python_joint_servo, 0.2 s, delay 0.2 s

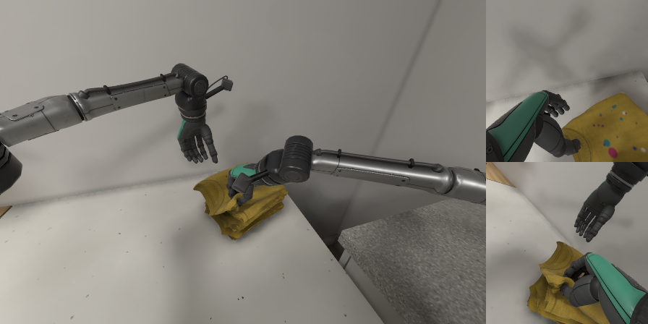R joints 100 43 -92 112 64 -50 43, 525 -5 930, 6 13 -99, 80 59 13, 3, tips 16 42 122, 21 60 125, 3 59 125, -13 55 122, -28 57 109. L joints 113 21 -95 65 86 -86 84, 641 81 992, -20 -31 -93, -75 -56 35, 59, tips 15 -10 125, 21 -84 126, 4 -84 126, -12 -85 122, -27 -87 109. Torso joints 201. Base. Head -2 22. Camera 173 -3 1270, 85 -3 -53, -3 -100 1
right.servo_j([1.753, 0.757, -1.599, 1.963, 1.119, -0.881, 0.758])
right.gripper.move(0.003)
right.move_thumb(0.016, 0.042, 0.122)
right.move_index(0.021, 0.060, 0.125)
right.move_middle(0.003, 0.059, 0.125)
right.move_ring(-0.013, 0.055, 0.122)
right.move_little(-0.028, 0.057, 0.109)
left.servo_j([1.974, 0.371, -1.662, 1.138, 1.494, -1.501, 1.470])
left.gripper.move(0.059)
left.move_thumb(0.015, -0.010, 0.125)
left.move_index(0.021, -0.084, 0.126)
left.move_middle(0.004, -0.084, 0.126)
left.move_ring(-0.012, -0.085, 0.122)
left.move_little(-0.027, -0.087, 0.109)
torso.move(0.201)
base.move(0.000, 0.000, 0.000)
head.move(-0.034, 0.385)

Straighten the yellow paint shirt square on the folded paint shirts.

right.servo_j([1.661, 0.869, -1.579, 2.094, 0.835, -0.747, 0.910])
right.gripper.move(0.000)
right.move_thumb(0.017, 0.055, 0.117)
right.move_index(0.020, 0.049, 0.121)
right.move_middle(0.004, 0.055, 0.123)
right.move_ring(-0.013, 0.054, 0.122)
right.move_little(-0.027, 0.057, 0.109)
left.move_index(0.021, -0.084, 0.125)
